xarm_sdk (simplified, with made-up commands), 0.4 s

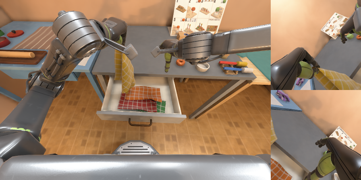R 497 -140 1001, 29 -1 -96, 95 11 29, 96, tips 14 -12 123, 25 106 124, 6 106 125, -10 40 66, -22 39 59. L 472 52 1091, 52 -2 -86, -79 38 -49, 0, tips 10 -41 124, 18 -49 125, 6 -45 63, -10 -43 56, -22 -42 51. Base. Head 0 54. Camera 95 -1 1308, 58 0 -81, 0 -100 0
right.set_servo_cartesian([496.7, -140.4, 1000.6, 163.3, 2.6, 95.9])
right.set_gripper_position(850)
right.move_thumb(14.2, -12.4, 122.8)
right.move_index(24.8, 106.1, 123.9)
right.move_middle(6.2, 106.0, 125.4)
right.move_ring(-9.7, 40.3, 66.0)
right.move_little(-21.6, 39.5, 59.0)
left.set_servo_cartesian([472.1, 51.9, 1091.0, -150.3, 10.2, -109.8])
left.set_gripper_position(0)
left.move_thumb(9.6, -40.9, 123.9)
left.move_index(17.7, -48.6, 124.8)
left.move_middle(6.4, -45.0, 62.6)
left.move_ring(-10.0, -43.4, 55.9)
left.move_little(-21.8, -41.6, 51.1)
base.move(0.0, 0.0, 0.0)
head.move(-0.1, 54.5)

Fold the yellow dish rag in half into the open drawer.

right.set_servo_cartesian([496.7, -140.5, 1000.6, 163.3, 2.6, 95.9])
right.move_thumb(14.4, -12.3, 122.8)
right.move_index(23.8, 106.1, 123.9)
right.move_middle(6.1, 106.2, 125.4)
right.move_ring(-9.7, 40.5, 66.0)
right.move_little(-20.6, 39.5, 60.0)
left.set_servo_cartesian([472.0, 51.9, 1091.1, -150.3, 10.2, -109.8])
left.move_thumb(17.3, -62.9, 114.9)
left.move_index(21.0, -26.8, 113.8)
left.move_middle(6.4, -44.7, 63.2)
left.move_ring(-10.3, -42.9, 56.1)
left.move_little(-21.1, -40.8, 51.7)
base.move(-0.1, 0.0, 0.0)
head.move(0.0, 54.4)
